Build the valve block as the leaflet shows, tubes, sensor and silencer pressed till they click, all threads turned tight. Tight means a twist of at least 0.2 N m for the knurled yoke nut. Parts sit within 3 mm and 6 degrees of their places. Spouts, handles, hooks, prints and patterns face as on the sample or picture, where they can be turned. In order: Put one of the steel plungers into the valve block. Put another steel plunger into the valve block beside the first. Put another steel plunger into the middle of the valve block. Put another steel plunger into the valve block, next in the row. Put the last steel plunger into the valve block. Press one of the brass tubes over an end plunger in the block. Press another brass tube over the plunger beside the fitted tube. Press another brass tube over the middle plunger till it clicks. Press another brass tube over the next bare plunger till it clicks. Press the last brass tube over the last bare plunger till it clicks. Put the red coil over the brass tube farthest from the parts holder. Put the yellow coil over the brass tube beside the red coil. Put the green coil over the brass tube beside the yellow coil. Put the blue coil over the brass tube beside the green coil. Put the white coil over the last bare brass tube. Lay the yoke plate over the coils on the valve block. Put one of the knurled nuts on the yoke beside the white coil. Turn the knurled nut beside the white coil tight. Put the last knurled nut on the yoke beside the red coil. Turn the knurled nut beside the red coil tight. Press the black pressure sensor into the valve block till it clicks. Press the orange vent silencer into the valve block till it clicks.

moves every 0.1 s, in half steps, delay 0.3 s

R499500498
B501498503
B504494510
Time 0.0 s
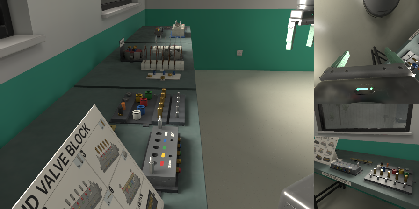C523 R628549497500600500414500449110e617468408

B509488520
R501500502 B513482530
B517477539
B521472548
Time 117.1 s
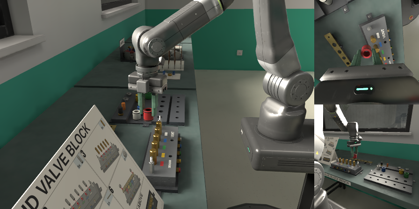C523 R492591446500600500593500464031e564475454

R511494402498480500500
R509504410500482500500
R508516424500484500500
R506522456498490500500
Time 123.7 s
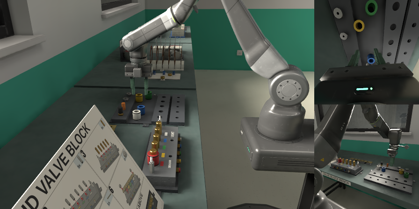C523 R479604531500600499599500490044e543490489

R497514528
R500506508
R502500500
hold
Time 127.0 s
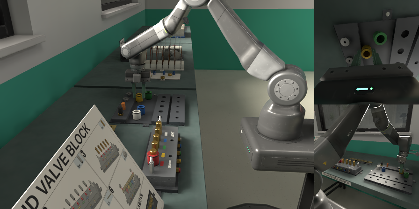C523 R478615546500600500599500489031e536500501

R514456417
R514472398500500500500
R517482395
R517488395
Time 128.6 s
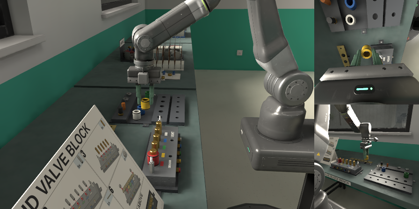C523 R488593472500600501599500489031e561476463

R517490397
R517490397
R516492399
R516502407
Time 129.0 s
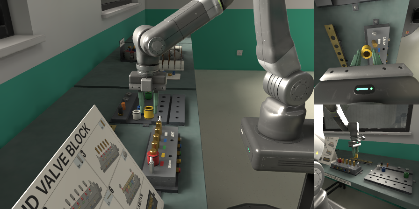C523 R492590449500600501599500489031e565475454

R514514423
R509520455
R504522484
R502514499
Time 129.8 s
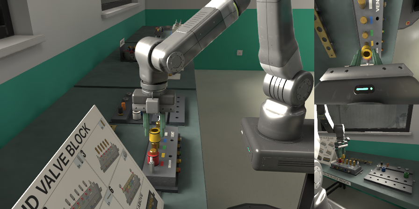C523 R496594420500600501599500489031e565478442

R501498504
R501498506
hold
hold
hold
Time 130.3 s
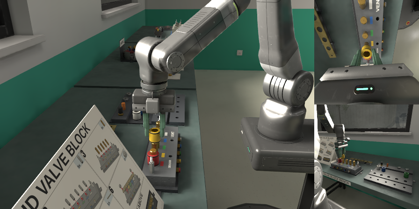C523 R496594421500600501599500489031e565477442

R502504500
R502512500
R501524502
R501534502
R501538502
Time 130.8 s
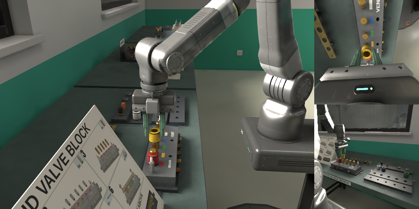C523 R496595421500600501599500489031e565478442

R502536500
R502528500
R501516502
R501506502
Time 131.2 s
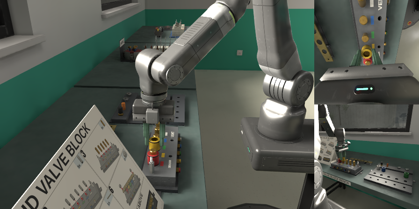C523 R496603421500600500599500489031e561480440

hold
hold
R503498503500500500513
hold
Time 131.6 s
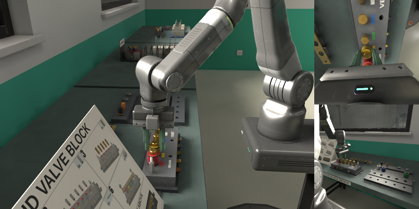C523 R496606421500600500599500489031e559482439

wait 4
R502498500
hold
hold
hold
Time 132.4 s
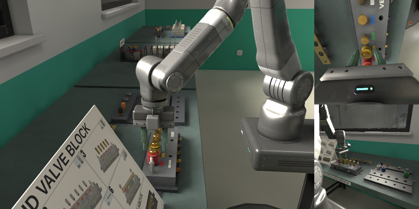C523 R496606421500600500599500489044e559482439

R501484502
R501468502
R501440502
R502422511
R500440549
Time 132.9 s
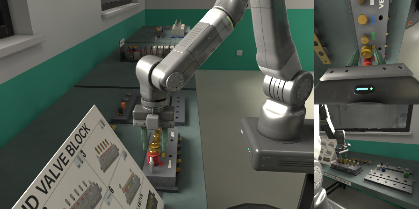C523 R496606421500600501599500489044e560481439

R497470588
R495494608
R494506610
R494512610
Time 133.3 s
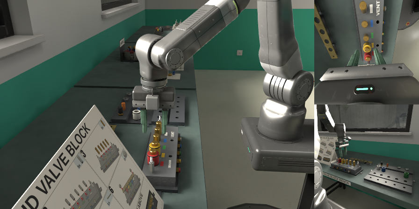C523 R496592425500600500599500489044e567476445

R496514610
R496514610
R496514610
R494514610
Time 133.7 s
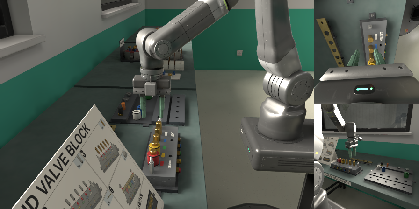C523 R495592449500600500599500489044e566475454

R494514610
R495512608
R497512608
R496514610
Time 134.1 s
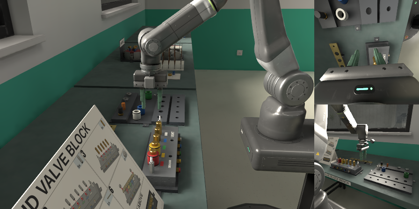C523 R493595471500600500599500489044e562476463

R494512610
R495512608
R497512608
R497514608
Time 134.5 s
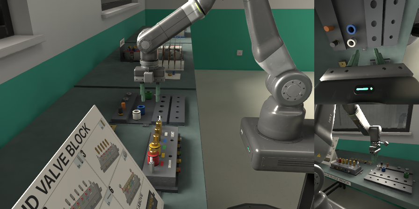C523 R492599498500600500599500489044e557479474

R495514608
R495512606
R495512606
R495516599
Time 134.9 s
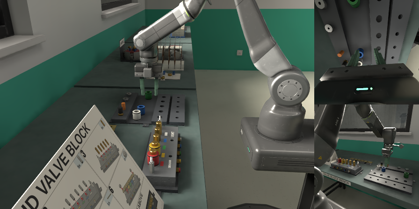C523 R490602522500600500599500489044e551483486

R496518585
R498516559
R501514531
R502508511
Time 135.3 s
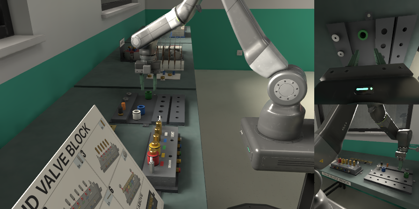C523 R489606546500600500599500489044e546491499

hold
hold
hold
R500498498
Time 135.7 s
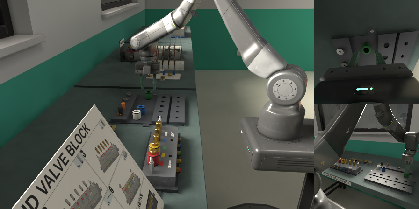C523 R489609555500600500599500489044e544495505

R501498496
R501498494
hold
hold
R500498498
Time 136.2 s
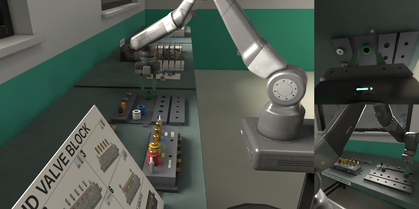C523 R488609555500600500599500489044e544495505

hold
R500504498
R502516500
R501524502
R501526502
R500522498500500500460
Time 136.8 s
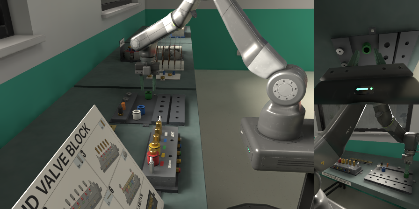C523 R488610555500600500599500489044e543495504

R500512498500500500460
R502502499500500502460
R502498499
R502498499500500500469
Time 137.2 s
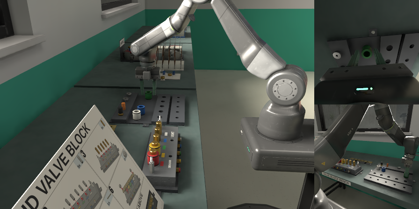C523 R488616555500600500599500489044e541498506

R500498498
hold
hold
hold
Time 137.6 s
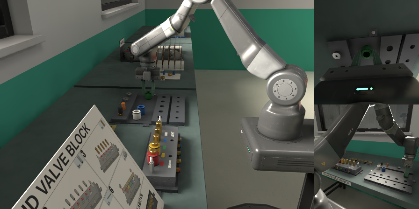C523 R488616555500600500599500489031e541498506

hold
R502486499
R502470499
R501444496
R503428486
R505434454
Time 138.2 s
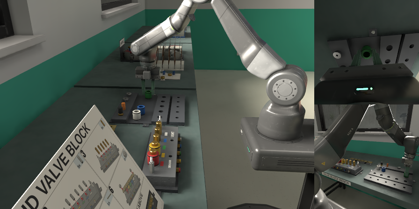C523 R488614555500600500599500489031e541498506

R507452419
R507470401
R508480397
R509486395
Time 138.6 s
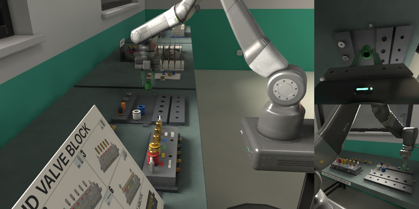C523 R489601548500600500599500489031e547491501

R511486396
R511488396
R509488395
R509486395
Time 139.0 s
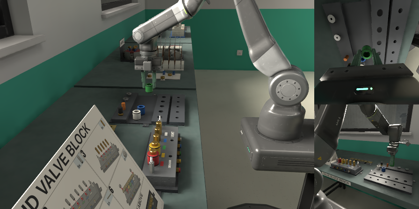C523 R490597526500600500599500489031e553483488

R508486397
R510488398
R510488398
R508486397
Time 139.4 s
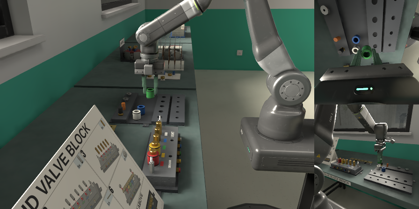C523 R492594502500600500599500489031e559478477

R508486397
R510488398
R510488398
R508490397
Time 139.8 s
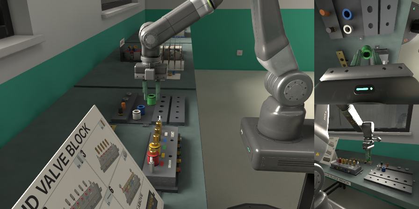C523 R493592482500600500599500489031e564475467

R508490397
R508492397
R510496400
R510506408
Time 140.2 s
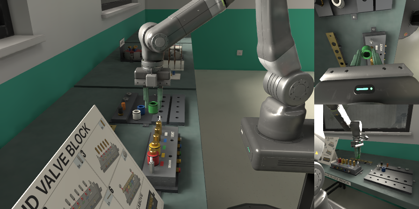C523 R495590456500600500599500489031e568473459

R506516423
R504524456
R503524486
R502514500
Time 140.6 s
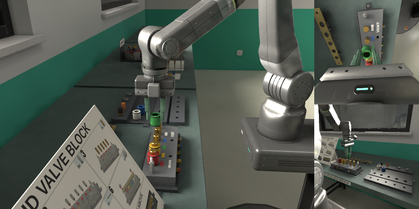C523 R497590435500600500599500489031e569474451

hold
hold
hold
hold
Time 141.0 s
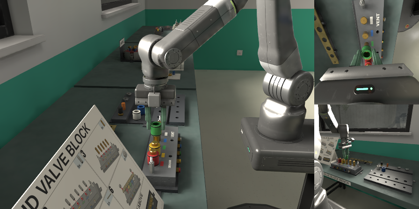C523 R497594431500600500599500489031e567476447

R501498502
R501498504
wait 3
R502504500
R502512500
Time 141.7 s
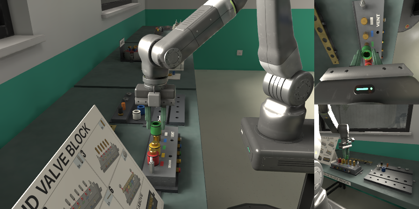C523 R497594431500600500599500489031e566476447

R502524500
R502534500
R502538500
R502536500
R501528502
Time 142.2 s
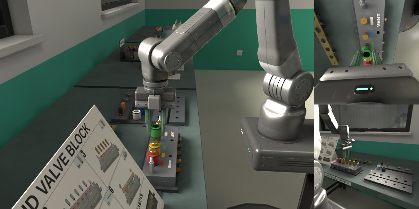C523 R497597431500600500599500489031e565477446

R501516502
R502506500
hold
hold
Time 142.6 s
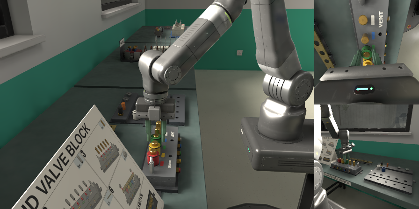C523 R497605431500600500599500489031e560480444

R502500500500500500513
hold
hold
hold
hold
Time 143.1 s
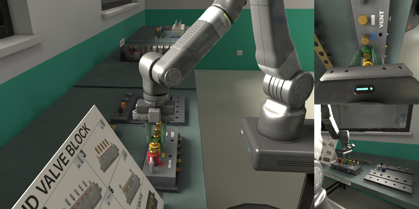C523 R497606431500600500599500489031e560480444

R501498502
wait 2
R502486500
R502468500
R503442503
R502426511
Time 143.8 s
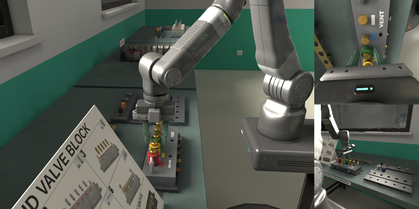C523 R497606431500600500599500489044e559480444

R493444548
R486474585
R481498603
R481510604
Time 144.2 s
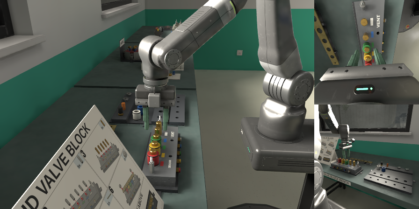C523 R497594433500600500599500490044e566476447

R481516604
R483518605
R483520605
R481522604
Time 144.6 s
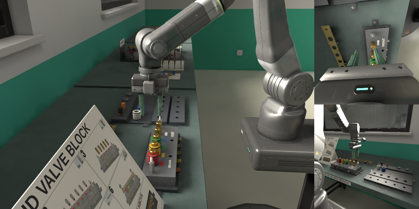C523 R493594456500600499599500489044e565475456

R481524603
R481522603
R483522603
R484524601
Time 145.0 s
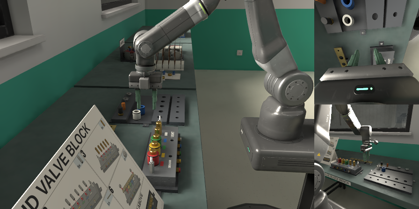C523 R488599479500600499599500489044e558478464

R484526593
R487524579
R491522553
R495518530
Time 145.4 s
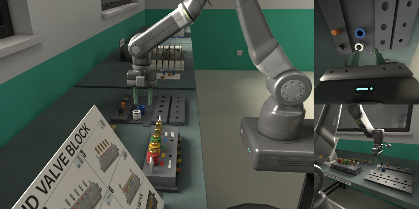C523 R485603499500600499599500489044e549483475

R499508512
hold
hold
hold
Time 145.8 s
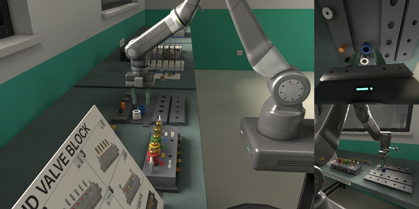C523 R482609512500600499599500489044e544488482

hold
hold
R501500496
hold
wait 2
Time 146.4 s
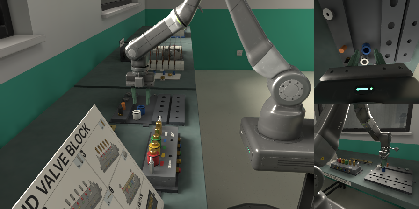C523 R482609512500600500599500489044e544488482

R500510500
R498524500
R498528500
R502526499500500500460
R502516499500500500460
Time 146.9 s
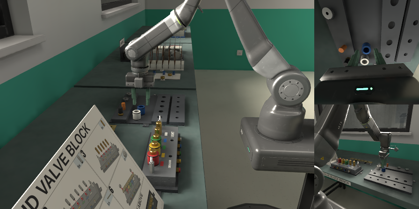C523 R482609512500600500599500489044e543488482

R502506500500500500460
hold
R502498499500500500468
hold
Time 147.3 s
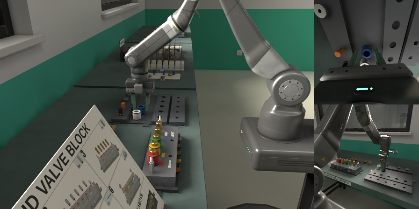C523 R482616512500600500599500489044e540491482

hold
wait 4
R502488500
R502472500
R502448499
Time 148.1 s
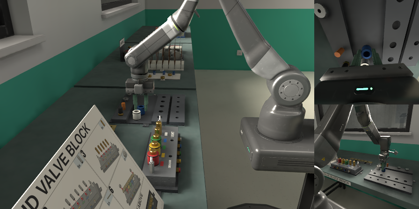C523 R482616512500600500599500489031e540491482

R501432494
R508432467
R517444436
R523460413
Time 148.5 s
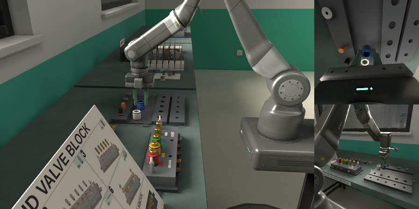C523 R482608512500600500599500489031e543488482

R525474405
R523480403500500500500
R523482405
R525482405
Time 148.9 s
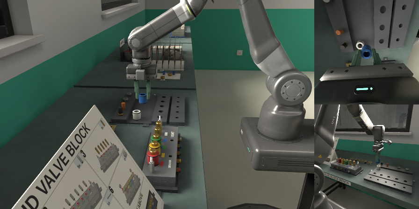C523 R485597497500600500599500489031e553481475

R525484405
R525484403
R525482403
R525484405
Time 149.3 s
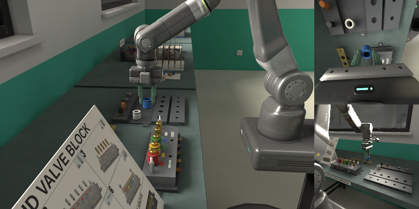C523 R490593476500600501599500489031e560476465

R524488407
R523500415
R519512430
R512520460
